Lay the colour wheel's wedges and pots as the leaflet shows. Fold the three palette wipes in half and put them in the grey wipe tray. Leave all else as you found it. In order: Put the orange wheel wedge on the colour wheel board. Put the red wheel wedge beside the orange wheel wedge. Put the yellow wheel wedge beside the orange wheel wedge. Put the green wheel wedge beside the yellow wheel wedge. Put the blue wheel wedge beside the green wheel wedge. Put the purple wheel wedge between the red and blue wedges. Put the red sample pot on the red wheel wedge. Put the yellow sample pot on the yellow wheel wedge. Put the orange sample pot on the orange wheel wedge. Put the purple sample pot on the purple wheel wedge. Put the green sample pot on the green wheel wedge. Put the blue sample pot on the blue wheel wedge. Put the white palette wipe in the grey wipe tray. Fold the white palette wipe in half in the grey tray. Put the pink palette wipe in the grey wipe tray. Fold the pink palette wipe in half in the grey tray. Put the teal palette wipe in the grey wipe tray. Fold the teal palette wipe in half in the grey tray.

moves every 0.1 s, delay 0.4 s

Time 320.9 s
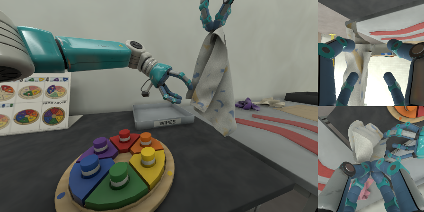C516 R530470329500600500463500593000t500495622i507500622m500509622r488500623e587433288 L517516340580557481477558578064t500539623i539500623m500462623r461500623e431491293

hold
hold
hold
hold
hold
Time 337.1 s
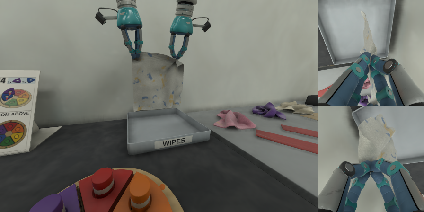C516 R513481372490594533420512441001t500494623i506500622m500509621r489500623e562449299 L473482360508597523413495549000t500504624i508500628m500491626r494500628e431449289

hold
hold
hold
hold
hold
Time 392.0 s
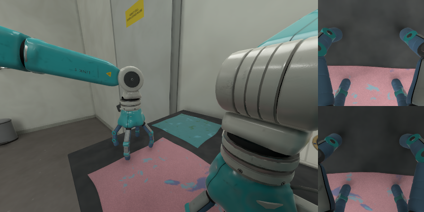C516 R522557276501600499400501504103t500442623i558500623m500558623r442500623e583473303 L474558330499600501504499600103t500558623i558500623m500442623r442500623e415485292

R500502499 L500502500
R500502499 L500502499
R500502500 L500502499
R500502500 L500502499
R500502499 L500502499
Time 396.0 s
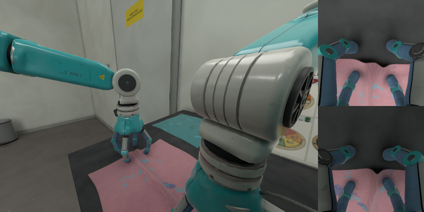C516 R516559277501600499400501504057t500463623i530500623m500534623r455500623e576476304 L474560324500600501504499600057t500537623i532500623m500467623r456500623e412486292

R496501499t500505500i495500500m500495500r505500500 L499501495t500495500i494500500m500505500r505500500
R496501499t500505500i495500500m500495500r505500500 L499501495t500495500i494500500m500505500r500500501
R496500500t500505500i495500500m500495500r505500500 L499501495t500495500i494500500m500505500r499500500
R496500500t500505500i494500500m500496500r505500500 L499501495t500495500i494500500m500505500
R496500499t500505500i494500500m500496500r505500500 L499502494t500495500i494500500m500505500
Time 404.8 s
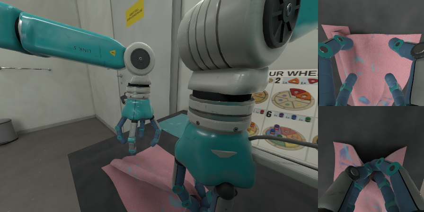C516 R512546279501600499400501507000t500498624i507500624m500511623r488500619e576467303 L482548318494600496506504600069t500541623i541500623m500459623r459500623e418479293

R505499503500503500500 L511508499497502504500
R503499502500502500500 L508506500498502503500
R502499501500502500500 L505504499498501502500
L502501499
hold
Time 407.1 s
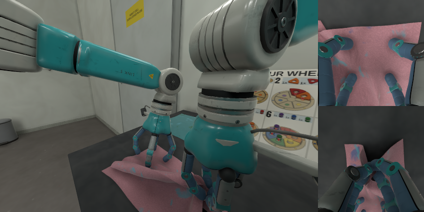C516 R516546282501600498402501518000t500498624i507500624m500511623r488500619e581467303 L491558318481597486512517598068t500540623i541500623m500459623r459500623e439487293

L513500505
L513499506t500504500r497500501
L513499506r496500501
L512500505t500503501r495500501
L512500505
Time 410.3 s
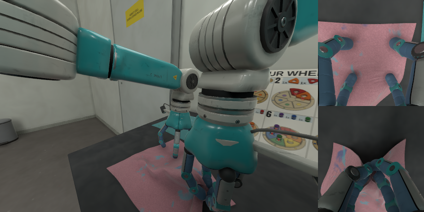C516 R516546282501600498402501518000t500498624i507500624m500511623r488500619e581467302 L511559329495600497520504598070t500542623i541500623m500459623r457500624e457490288

hold
L500498499t500508500i508500500m500492500r490500499
L499496498r488500499
L497493497t500507500r488500499
L496490495r496500500
L493489493i502500500r502500500
L487491491499500499500
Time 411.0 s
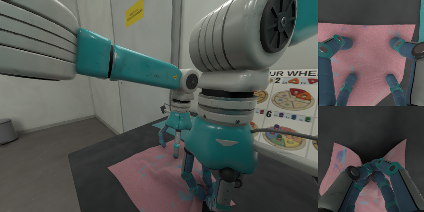C516 R516546282501600498402501518000t500498624i507500624m500511623r488500619e581467302 L511559329496600497520504598075t500544623i544500623m500456623r454500623e457490288

L482494489499499497500
L481497487499498497500r502500500
L481499487499498497500
L481500487499499497500
L483501489499499498500
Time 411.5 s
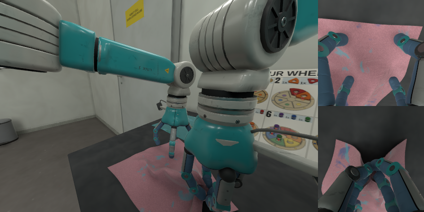C516 R516546282501600498402501518000t500498624i507500624m500511623r488500619e581467302 L506555325498600497520504598084t500549623i549500623m500451623r449500623e445487292

L488504492500499499500
L492506494
L496506496
L498504498
hold
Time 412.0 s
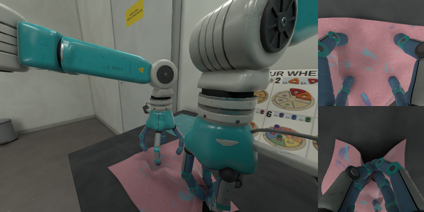C516 R516546282501600498402501518000t500498624i507500624m500511623r488500619e581467302 L498556320502600496517504598085t500549623i549500623m500451623r450500623e432487293

hold
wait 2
L501499499
L501500499
hold
L500500499
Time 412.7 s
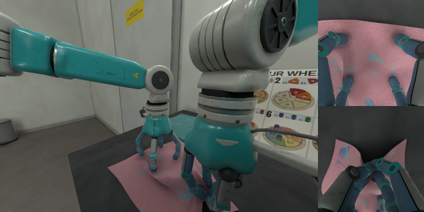C516 R516546282501600498402501518000t500498624i507500624m500511623r488500619e581467302 L496558318502600496517504598085t500549623i549500623m500451623r450500623e429489293

L500500499
L500501499
hold
hold
L500500499
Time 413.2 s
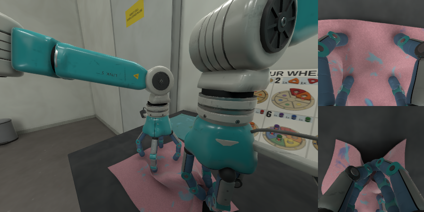C516 R516546282501600498402501518000t500498624i507500624m500511623r488500619e581467302 L496559318502600496517504598085t500549623i549500623m500451623r450500623e430489293

hold
hold
L500501499
hold
Lt500501500
hold
Lm500499500
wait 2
Lt500498500i497500500m500502500r503500500
L498500500t500496500i495500500m500505500r506500500
L497501500499500499500
L497501499t500496500i495500500m500505500r506500500
L496501499t500495500i495500500m500505500r505500500
L496501499i495500500m500505500r505500500
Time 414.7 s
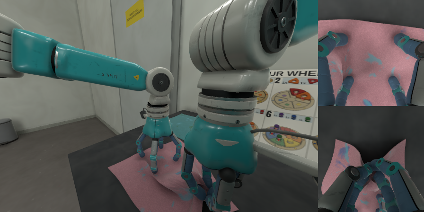C516 R516546282501600498402501518000t500498624i507500624m500511623r488500619e581467303 L496559318502600497517503598085t500549623i549500623m500451623r451500623e430489293

L496501499t500495500i495500500m500505500r505500500
L496501499t500495500i495500500m500505500r505500500
L496501499t500495500i495500500m500505500r505500500
L496501499t500495500i495500500m500505500r505500500
L496501499t500495500i495500500m500505500r505500500
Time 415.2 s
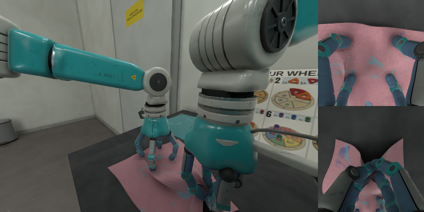C516 R516546282501600498402501518000t500498624i507500624m500511623r488500619e581467303 L495559319503600496517503598073t500545623i544500623m500458623r459500623e428489293

L496501499t500495500m500505500r504500500
L496501499t500495500i495500500m500505500r504500500
L495501499t500495500m500505500r504500500
L495501499t500495500i496500500m500505500r504500500
L495502499t500495500i496500500m500505500r504500500
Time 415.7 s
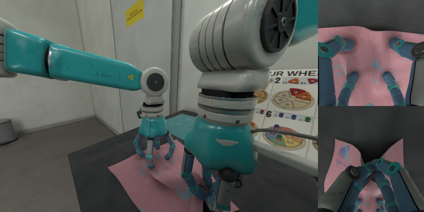C516 R516546282501600498402501518000t500498624i507500624m500511623r488500619e581467303 L493559319503600496517503598063t500541623i539500623m500464623r465500623e427489293

L495502499t500495500i496500500m500505500r504500500
L495501499t500495500i496500500m500505500r504500500
L495501499t500495500i496500500m500505500r504500500
L495501499t500495500i496500501m500505500r504500500
L495502499t500495500i496500501m500505500r504500500
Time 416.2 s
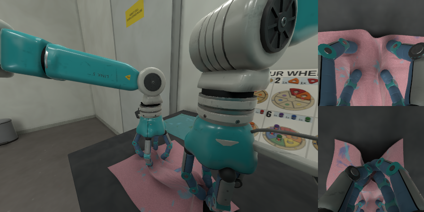C516 R516546282501600498402501518000t500498624i507500624m500511623r488500619e581467303 L492559319503600496518503598051t500536623i533500623m500472623r471500623e425489293

L496501499t500495500i496500500m500505500r504500500
L495501499t500495500i495500500m500505500r504500500
L495502499t500495500i495500500m500505500r504500500
L495501499t500494500m500505500r505500500
L495501499t500499500i495500500m500506500
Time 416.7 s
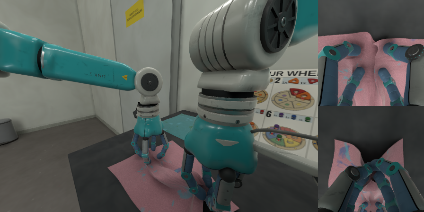C516 R516546282501600498402501518000t500498624i507500624m500511623r488500619e581467303 L490559320503600496517503598039t500531623i527500623m500478623r476500623e423489293

L495502500i495500500m500506499r505500500
L495501500i495500500m500506500r505500500
L494501500i495500500m500506500r505500500
L495501500i495500500m500505500r505500500
L495501500i495500500m500506500r505500500
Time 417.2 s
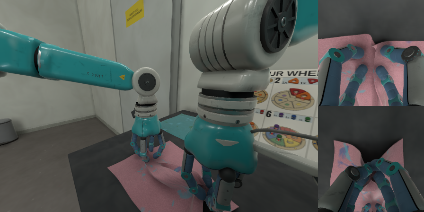C516 R516546282501600498402501518000t500498624i507500624m500511623r488500619e581467303 L488559320503600496517503598029t500526624i522500623m500484624r481500623e422489293

Li495500500m500506500r505500500
L497502499i495500500m500506501r506500500
Li494500500m500507501r506500499
L497501499i494500500m500507500r502500499
Li494500500
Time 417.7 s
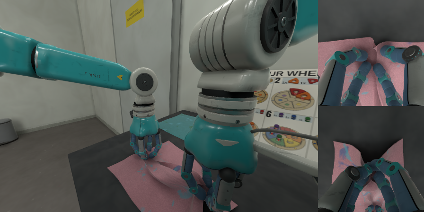C516 R516546282501600498402501518000t500498624i507500624m500511623r488500619e581467303 L487559320503600496518503598021t500527623i515500623m500492624r487500624e421489293

Li493500499m500501499
Li491500501
L497501501i491500500
Lt500497499i489500498m500504498r504500498
L498502500t500490497i484500488m500519491r514500493
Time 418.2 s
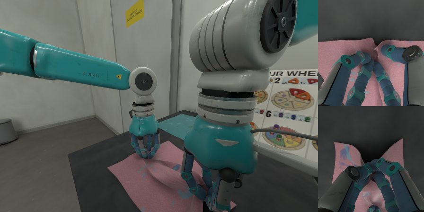C516 R516546282501600498402501518000t500498624i507500624m500511623r488500619e581467303 L487559320504600496518504598016t500528623i509500624m500498626r489500624e420489293

L499502500t500483493i476500479m500530481r522500486
Lt500481491i472500474m500536476r524500483
Lt500487494i470500479m500537475
Lt500493497i470500481
Lm500537475r523500484
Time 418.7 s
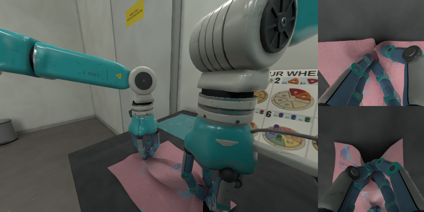C516 R516546282501600498402501518000t500498624i507500624m500511623r488500619e581467303 L486559320503600496517504598019t500525623i505500627m500493627r492500622e420489293

Li469500480
Lt500495498i469500479m500538474
Lr524500483
Li468500477
L500499499t500496498r525500482
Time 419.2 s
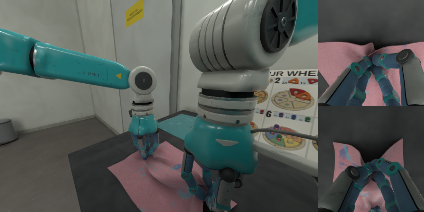C516 R516546282501600498402501518000t500498624i507500624m500511623r488500619e581467303 L486559320503600496517504598004t500511617i502500625m500493628r495500622e420489293

L500498499
L499497499
L499494499
L500491499
L500490499
L500490499
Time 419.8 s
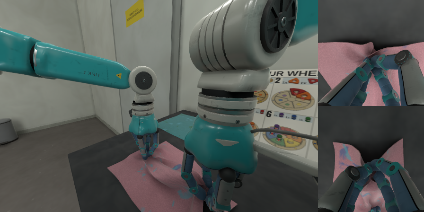C516 R516546282501600498402501518000t500498624i507500624m500511623r488500619e581467302 L486559320503600496517504598002t500509617i501500626m500493628r494500622e420489293

L500490499
L500492499
L500495500
hold
hold
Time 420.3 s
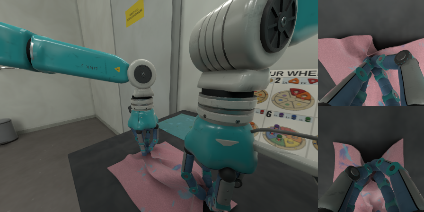C516 R516546282501600498402501518000t500498624i507500624m500511623r488500619e581467302 L486555320503600496517504598002t500509617i501500626m500493628r494500622e420486293

hold
L500501498
L499503497
L498505497t500503501i482500488m500525485r513500490
L498505498t500516505i505500497m500501495r490500499
Lt500524506i530500498m500477496r473500501
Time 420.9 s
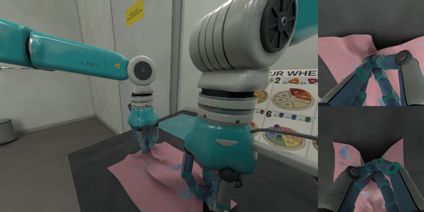C516 R516546282501600498402501518000t500498624i507500624m500511623r488500619e581467302 L486553320503600496517504598002t500509617i501500626m500493628r494500622e420485293

Lt500522505i532500498m500474497r472500502
Lt500513502m500475497
Li516500499m500485498r489500500
hold
hold
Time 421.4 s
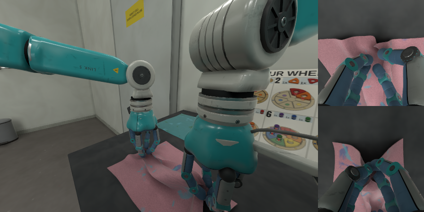C516 R516546282501600498402501518000t500498624i507500624m500511623r488500619e581467302 L485556319503600496517504598027t500526622i512500624m500486625r482500622e419487293

L501497500
L502495500
L503491501
L504489503
L508489505500500501500
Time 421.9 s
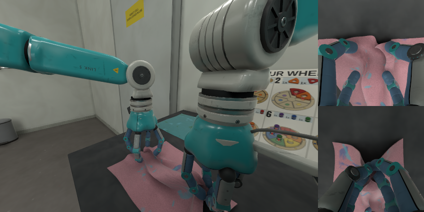C516 R516546282501600498402501518000t500498624i507500624m500511623r488500619e581467302 L485556319503600496517504598055t500534623i534500623m500466623r466500623e419487293

L513490505500500502500
L516494505500499504500
L518499505500499505500
L518501505500499504500
L517502504499499504500
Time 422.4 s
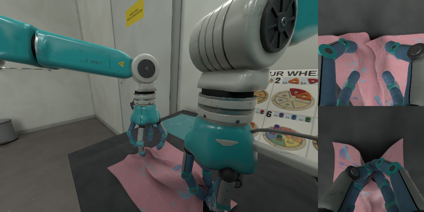C516 R516546282501600498402501518000t500498624i507500624m500511623r488500619e581467302 L488552321502600495517504598055t500535623i534500623m500466623r466500623e422485293

L514501503499499504500
L512500503500499503500
L509500502501499502500
L506500501
L503499500
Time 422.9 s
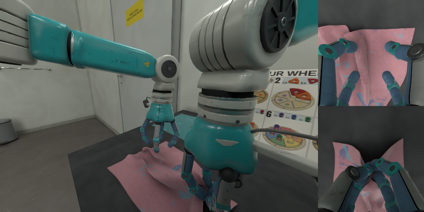C516 R516546282501600498402501518000t500498624i507500624m500511623r488500619e581467302 L497552324494600494515507599055t500535623i534500623m500466623r466500623e436485293

L501499499500500500500
hold
hold
L499498498t500495500i495500500m500505500r505500500
L497498498500499500500
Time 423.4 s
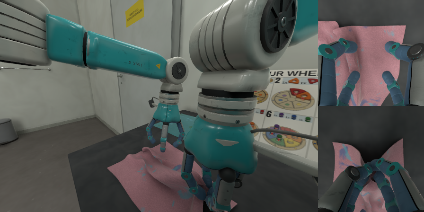C516 R516546282501600498402501518000t500498624i507500624m500511623r488500619e581467302 L500553325492599494514507599055t500535623i534500623m500466623r466500623e444485292

L494498497500498499500t500495500i495500500m500505500
L493498495500498498500i497500499
L491498494501498498500t500492498i489500497m500511497r511500497
L489498493501497498500t500497499i495500499m500504499r504500499
L487498493501496498500t500492498i489500497m500511497r511500497
L487499493501497497500t500503501i504500502m500496502r496500502
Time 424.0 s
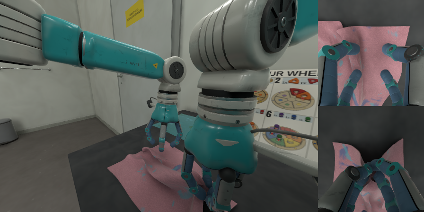C516 R516546282501600498402501518000t500498624i507500624m500511623r488500619e581467302 L499552324493600494512507599046t500529623i529500623m500470623r470500623e442485293

L489502494500497497500
L491506494500497498500i507500502r494500502
L495509496
L498510498
L500509499m500499500
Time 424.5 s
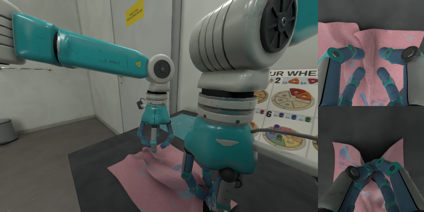C516 R516546282501600498402501518000t500498624i507500624m500511623r488500619e581467302 L493553321498600495506505600037t500526623i524500623m500475623r475500623e429485294

L500507499501500499500
L500505499
L499503499
L500501499
hold
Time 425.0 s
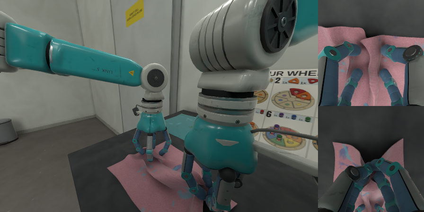C516 R516546282501600498402501518000t500498624i507500624m500511623r488500619e581467302 L491558320499600495505505600042t500528623i528500623m500472624r472500623e427487293

hold
L500499500t500495500i495500500m500506500r505500500
L500499501
L501498502t500495500i495500500m500506500r505500500
L501498502t500495500i495500500m500506500r506500500
L500498502t500495500i495500500m500506500r505500500
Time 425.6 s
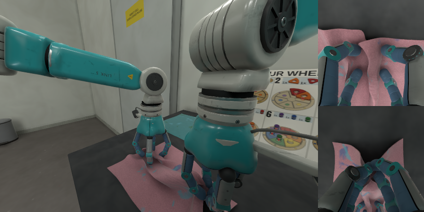C516 R516546282501600498402501518000t500498624i507500624m500511623r488500619e581467302 L491559320500600496505504600042t500528623i528500623m500472624r472500623e427488293

L500499502t500495500i495500500m500506500r506500500
L500499503t500495500i495500500m500506500r506500500
L500498503t500495500i495500500m500506500r506500500
L500498502t500495500i495500500m500507500r506500500
L501498502t500495500i494500500m500507499r506500500
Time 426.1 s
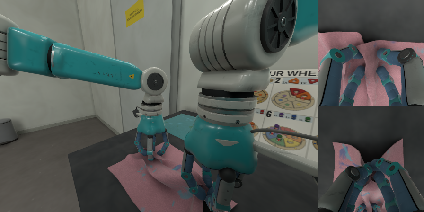C516 R516546282501600498402501518000t500498624i507500624m500511623r488500619e581467302 L491559322500600496505504600024t500519623i520500623m500482624r481500623e428488293

L501499502t500495500i494500500m500507499r506500500
L500499503t500495500i494500500m500507499r507500499
L500498503t500495500i494500499m500507499r507500499
L500498502t500494500i493500499m500503499r509500499
L500499502t500493499i492500499r509500499
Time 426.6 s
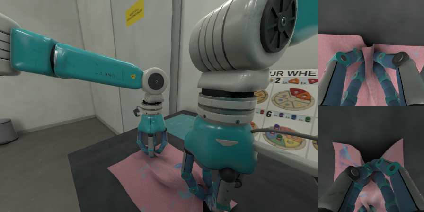C516 R516546282501600498402501518000t500498624i507500624m500511623r488500619e581467302 L491559323500600496505504600010t500513623i514500624m500489624r487500624e428489293

L500498502t500497498r508500499
Lt500494497m500508497r508500496
Lt500487494i484500491m500517492r518500490
Lt500481489i476500483m500526484r526500482
Lt500478486i471500478m500530479r531500477
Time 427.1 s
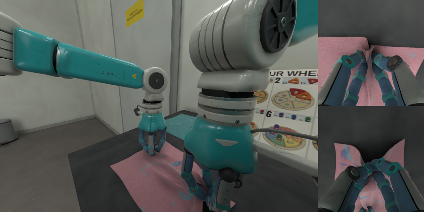C516 R516546282501600498402501518000t500498624i507500624m500511623r488500619e581467303 L491559325500600496505504600008t500510625i511500626m500488625r491500627e429488293

hold
Li472500479
L500499499
hold
hold
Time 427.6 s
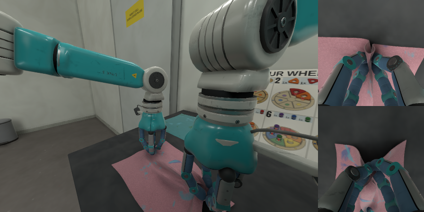C516 R516546282501600498402501518000t500498624i507500624m500511623r488500619e581467302 L491559325500600496505504600005t500509625i509500625m500490625r492500626e429488293

L500497499500501500500
R500498499501500500500 L500495499
R500497499 L501491499501502500500
R500496499501501500500 L501488499501502500500
R501496500 L500485499501503500500
R501496500 L499483499502504500500
R500496500500501500500 L500481499502504499500
R500495500 L500481498501504499500
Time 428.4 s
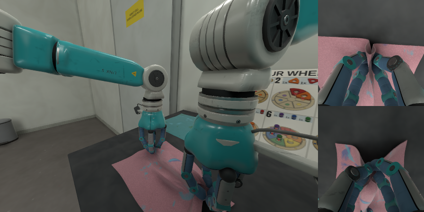C516 R516545282501600499402501518000t500498624i507500624m500511623r488500619e581467302 L491557325500600496507504600005t500509625i509500625m500490625r492500626e429487293

R501493501501501500500 L500481499501503500500
R502490501 L500480500501503500500
R503487502 L500480500
R503484503500499500500 L499481500
R504482504500498500500 L500480500
